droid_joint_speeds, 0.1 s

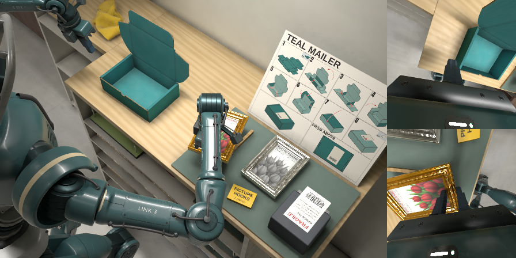R joints 64 57 -60 103 78 -101 113, 454 -303 92, 0 -1 -100, -95 -31 1, 24. L joints 96 61 -93 110 -90 76 -119, 472 245 139, 21 -16 -96, 18 -96 20, 0. Torso joints 343. Base. Camera -59 -721 1124, 42 40 -81, 67 -74 -1

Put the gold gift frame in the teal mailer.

[0.00, 0.18, 0.05, 0.35, 0.14, -0.06, -0.60, 0.85, 0.00, 0.00, 0.00, -0.01, 0.00, 0.00, -0.01, 1.00, 0.000, 0.000, 0.000, 0.00]
